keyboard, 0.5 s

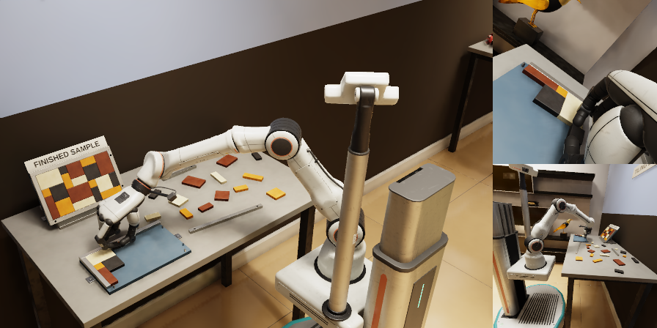R -395 1113 1326, -18 97 -15, -73 -24 -64, 9, tips 26 45 155, 26 86 157, 9 64 89, -14 61 79, -31 59 73. Base. Camera 1982, 1 52 86, 100 -2 0

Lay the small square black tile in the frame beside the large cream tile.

> a1 r1 z6 thumb 0 -8 1 index 0 9 1 middle 0 -1 2 ring 1 -1 1 little -1 -1 1
